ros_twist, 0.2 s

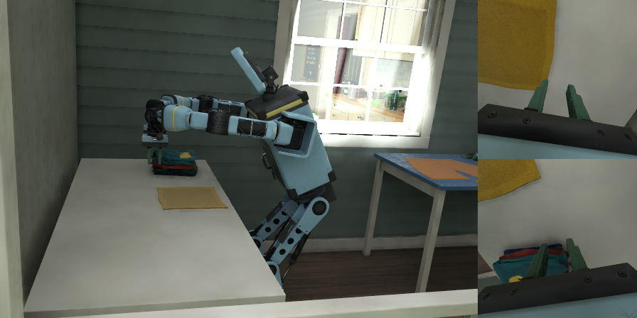R 648 -119 966, 0 1 -100, 100 2 0, 33. L 644 131 966, 0 0 -100, 100 2 0, 34. Base. Camera 627 2083 1514, -18 -95 -26, -98 16 8

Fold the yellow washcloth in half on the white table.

right_twist: {linear: {x: 0.000, y: 0.000, z: 0.000}, angular: {x: 0.00, y: 0.00, z: 0.00}}
right_gripper: {position: 0.033}
left_twist: {linear: {x: 0.000, y: 0.000, z: 0.000}, angular: {x: 0.00, y: 0.00, z: 0.00}}
left_gripper: {position: 0.034}
cmd_vel: {linear: {x: -0.070, y: 0.150}, angular: {z: 0.14}}
